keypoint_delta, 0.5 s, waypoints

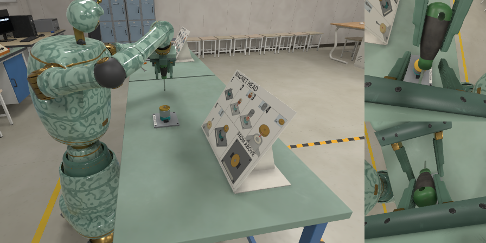R -91 291 1032, -5 84 54, 100 1 8, 32. L -93 326 1057, 6 59 -81, -100 -1 -7, 55. Base. Camera 540, -1 48 88, 100 2 0

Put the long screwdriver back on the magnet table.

R500500500532500503468499497 L499499500542501502462501497 B500500500
